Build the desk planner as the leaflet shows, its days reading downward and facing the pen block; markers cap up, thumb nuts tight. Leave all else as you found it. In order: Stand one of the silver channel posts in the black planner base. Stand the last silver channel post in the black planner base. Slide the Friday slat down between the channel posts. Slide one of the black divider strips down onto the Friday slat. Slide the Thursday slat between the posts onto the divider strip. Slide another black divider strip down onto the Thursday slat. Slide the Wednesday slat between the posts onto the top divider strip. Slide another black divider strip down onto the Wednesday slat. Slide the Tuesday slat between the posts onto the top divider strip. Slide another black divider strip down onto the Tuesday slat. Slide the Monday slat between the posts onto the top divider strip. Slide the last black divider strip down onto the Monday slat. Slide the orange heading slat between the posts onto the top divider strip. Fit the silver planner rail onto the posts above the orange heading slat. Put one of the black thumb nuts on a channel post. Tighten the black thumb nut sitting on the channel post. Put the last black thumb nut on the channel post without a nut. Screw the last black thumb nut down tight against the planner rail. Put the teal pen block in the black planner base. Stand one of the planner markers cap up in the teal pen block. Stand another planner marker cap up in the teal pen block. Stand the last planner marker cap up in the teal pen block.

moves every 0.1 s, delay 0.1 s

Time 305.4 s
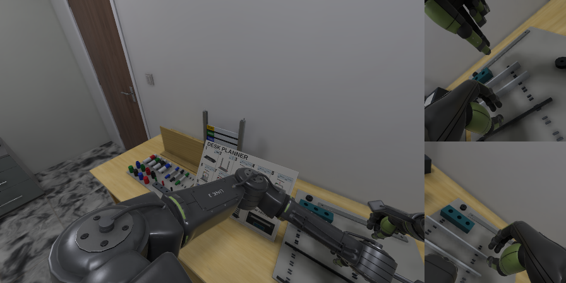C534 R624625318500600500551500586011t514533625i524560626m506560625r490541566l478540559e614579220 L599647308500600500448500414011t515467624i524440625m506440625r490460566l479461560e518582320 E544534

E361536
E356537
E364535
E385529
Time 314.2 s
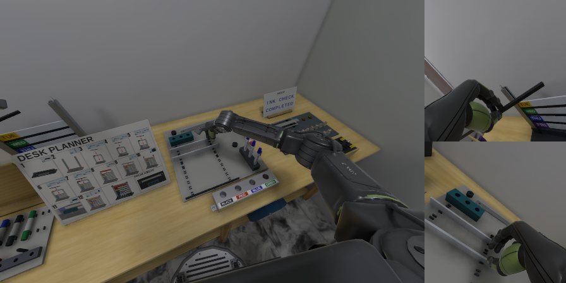C548 R499640379500600500461500592011t514534625i524560626m506560625r490541566l478540559e574583316 L323576331453584527573555458000t515459623i524446625m507446625r490457556l478458551e367551230 E489548

hold
hold
hold
R501508499499500499500
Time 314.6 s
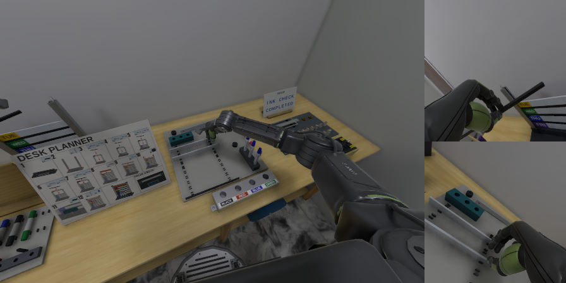C548 R500640380500600500461500592011t514534625i524560626m506560625r490541566l478540559e574583316 L323576331453584527573555458000t515459623i524446625m507446625r490457556l478458551e367551230 E489548

R501518499
R501523499499500499500
R502523500500501499500
R502519500
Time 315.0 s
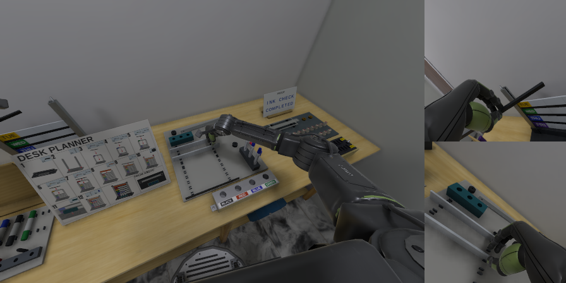C548 R500646380501600499461501592011t514534625i524560626m506560625r490541566l478540559e572586315 L323576332453584527573555458000t515459623i524446625m507446625r490457556l478458551e367551230 E489548

R501513499
R501506499
R501501499
hold
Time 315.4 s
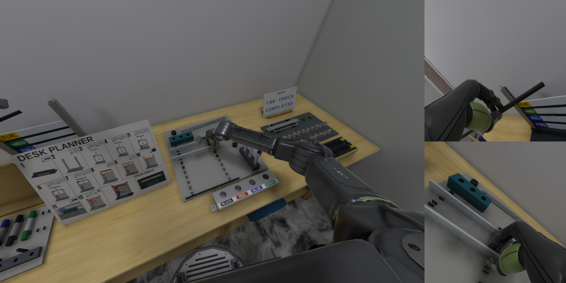C548 R500653380502600499462502593011t514533625i524560626m506560625r490541566l478540559e570589314 L323576332453584527573555458000t515459623i524446625m507446625r490457556l478458551e367551230 E489548

hold
Rt501506500i500494500m500495500
hold
Rt500506500i500494500m500495500
Rm500495500
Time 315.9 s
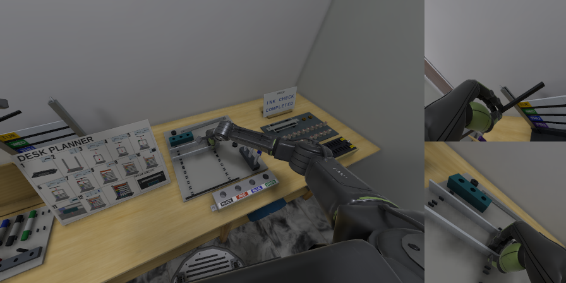C548 R500653380502600499462501593003t515538625i524555626m506556625r490541566l478540559e570589314 L323576331453584527573555458000t515459623i524446625m507446625r490457556l478458551e367551230 E489548

Rt500504499m500499500
Rt503524490i497488495m499491495r500500499l501500499
Rt506543475i494479489m498482488r500500497l501500498
Rt509552461i492471483m498475482l501500497
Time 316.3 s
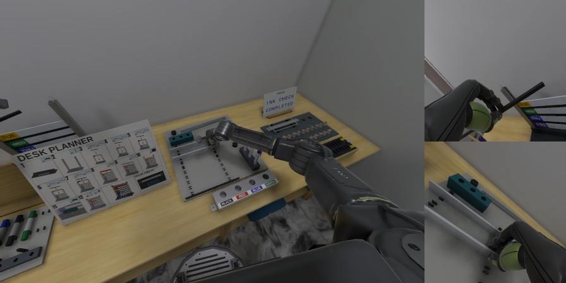C548 R500653380502600499462501593000t515540625i524554626m506555625r490541566l479540559e570589314 L323576331453584527573555458000t515459623i524446625m507446625r490457556l478458551e367551230 E489548

Rt509551462r500500497
Rm497475483r500500497l500500498
Rr500500497l500500498
Ri492471483r500500497l500500498
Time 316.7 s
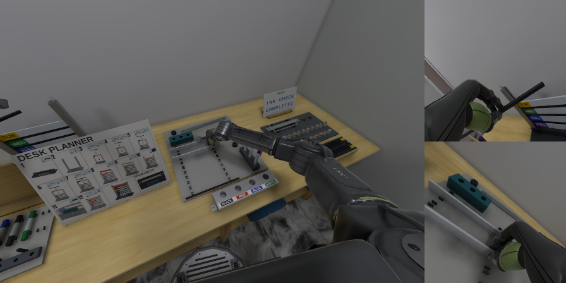C548 R500653380502600499462501593000t515541624i524554626m506554625r490540562l479540555e570589314 L323576331453584527573555458000t515459623i524446625m507446625r490457556l478458551e367551230 E489548

hold
R501496499r500501497l500501498 L501495499500500499500
R501491499 L501491499499500497500t508456469i492529483
R501482499 L500485500497500495500
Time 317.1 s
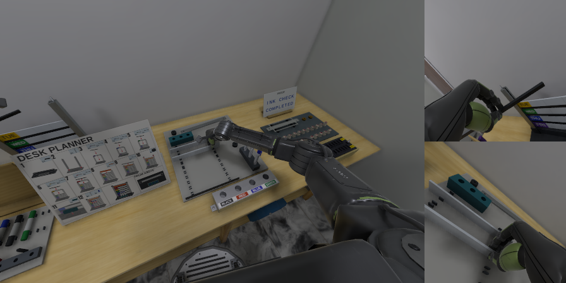C548 R500652380502600499462501592000t515541624i524554626m506554625r490541558l479540553e571589314 L323575331454584527573554458000t515459623i524446625m507446625r490457556l478458551e367551230 E489548

R502473499t509550463r499501498l500501498e504486506 L499480500496501493500
R504464496500497500500 L499479500497501493500
R508456489500493500500 L500483499498500494500
R515453481500487500500 L501489499498500496500
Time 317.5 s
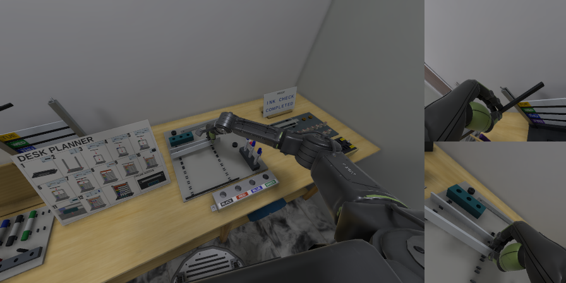C548 R501640378502600500459501591000t515541624i524554626m506554625r490542556l478542551e574584315 L323569332462590523578544455000t515459623i524446625m506446625r490457556l478458551e367549232 E489548

R521453472500481500500 L501493499
R525453467499478501500 L501497499
R526454466499477501500
R525454466499477501500
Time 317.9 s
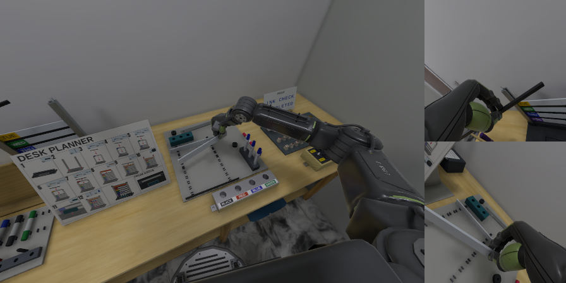C548 R510620367502600500435501576000t515541624i524554626m506554625r490542556l478542551e590575312 L322567332465591522579542455000t515459623i524446625m506446625r490457556l478458551e367548234 E489548

R525454466499477501500e532475484
R525453466499476500500
R525454466499477500500
R523458468499479501500
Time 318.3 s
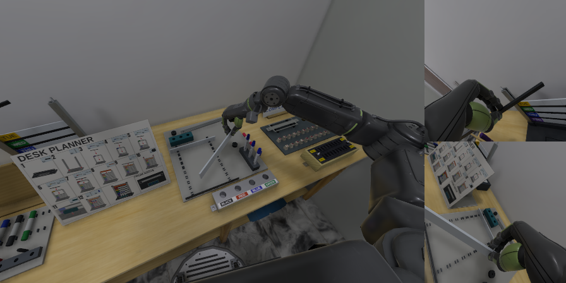C548 R520600352501600500413501550000t515541624i524554626m506554625r490542556l478542551e604564305 L322567332465591522579542455000t515459623i524446625m506446625r490457556l478458551e367548234 E489548

R521463473499481501500
R516470479499485501500
R511479485499490501500
R507488491500494500500
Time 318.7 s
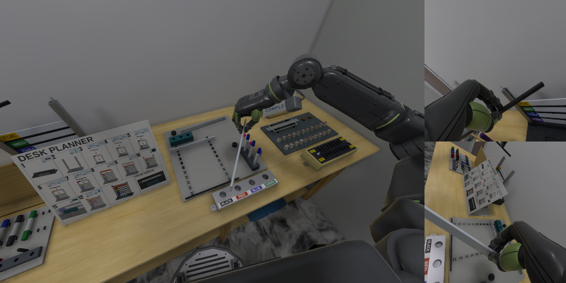C548 R527586342500600500404500527000t515541624i524554626m506554625r490542556l478542551e611559300 L322567332465591522579542455000t515459623i524446625m506446625r490457556l478458551e367548234 E489548

R504495496
hold
R501499500499500500500
hold
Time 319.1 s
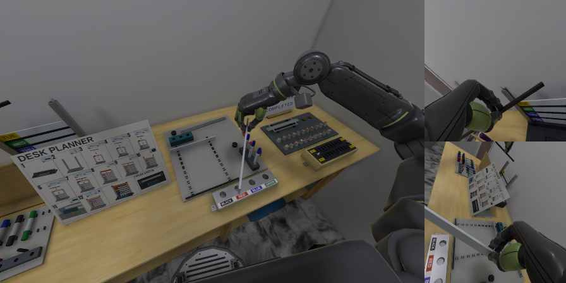C548 R529584340500600500403500523000t515541624i524554626m506554625r490542556l478542551e612558298 L322567332465591522579542455000t515459623i524446625m506446625r490457556l478458551e367548234 E489548

hold
hold
hold
L501498498
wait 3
Rt509549464i492470482r500501500 B499503498
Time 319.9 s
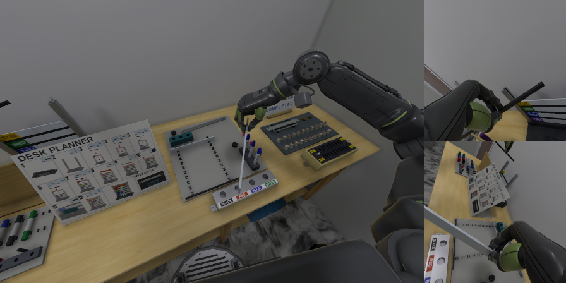C548 R529584340500600500403501523000t515541624i524554626m506554625r490542556l478542551e612558299 L322567332465591522579542455000t515459623i524446625m506446625r490457556l478458551e367548234 E489548

B496511491
B492522482
B488534473
B485543466
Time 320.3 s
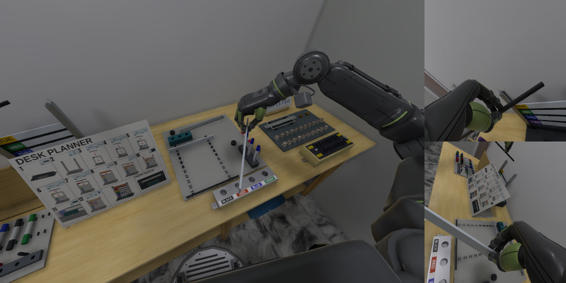C548 R528584340500600499403500523000t515541624i524554626m506554625r490543556l478542551e611558300 L322566331464591522578542454000t515459623i524446625m506446625r490457556l478458551e367548232 E489548

B483550460
B482554456
B482555455
B482555456
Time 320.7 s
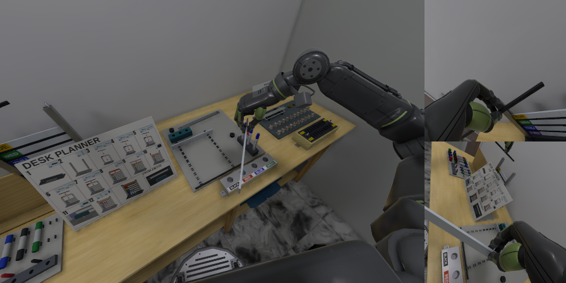C548 R528584340501600500403501523000t515541624i524554626m506554625r490543556l478542551e614558303 L322567332465591522579542455000t515459623i524446625m506446625r490457556l478458551e370548234 E489548

B483551459
B485544464
B488534472
B491524480
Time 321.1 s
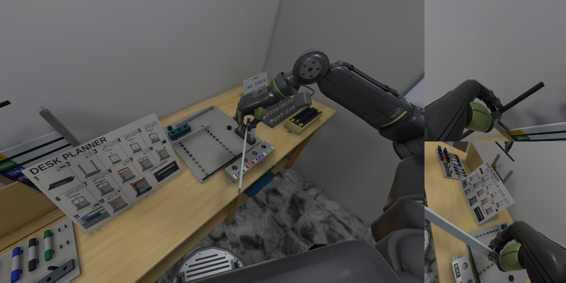C548 R529584341501600500403501523000t515541624i524554626m506554625r490543556l478542551e614558302 L322567332465591522579542455000t515459623i524446625m506446625r490457556l478458551e370548235 E489548

B495513489
B497506494
B492509491
B484519481
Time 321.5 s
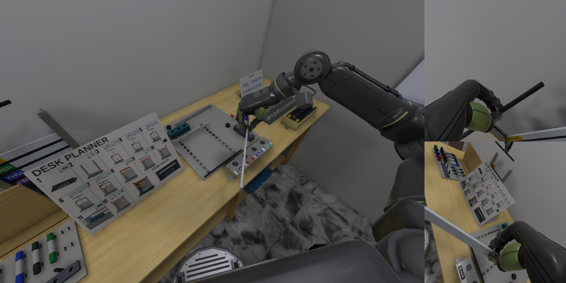C548 R529584341500600499403500523000t515541624i524554626m506554625r490543556l478542551e613558299 L323567332464591522579542455000t515459623i524446625m506446625r490457556l478458551e368548234 E489548

B476531470
Lt508456470i492529482 B470540462
B465546457
B463548454
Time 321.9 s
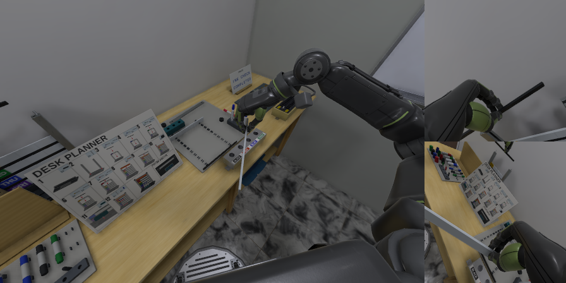C548 R528584339500600500403500523000t515541624i524554626m506554625r490543556l478542551e612558302 L321566331464591522579542455000t515459623i524447625m506446625r490457556l478458551e368548232 E489548

B463549453
B466546456
B469541460
B474533467
